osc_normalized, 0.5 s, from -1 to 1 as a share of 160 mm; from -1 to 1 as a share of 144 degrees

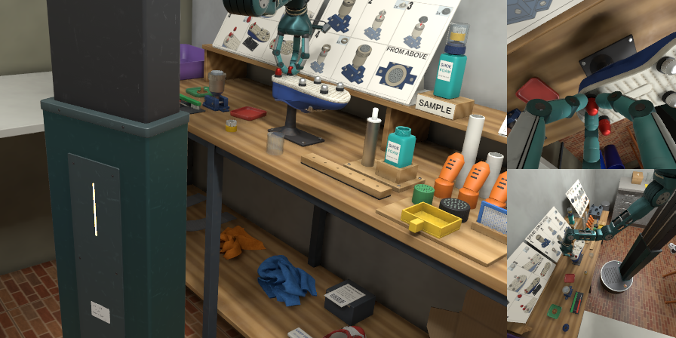R 615 32 178, -13 -3 -99, -96 -23 13, 13, tips 0 -15 152, 13 8 152, -12 7 152. Base. Camera -790 -641 504, 81 44 -38, 50 -86 6

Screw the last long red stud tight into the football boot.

[-0.005, 0.001, -0.008, 0.001, 0.002, 0.163, 0.74, 0.000, -0.056, 0.020, 0.085, 0.050, 0.035, -0.087, 0.050, 0.041, 0.000, 0.000, 0.000]
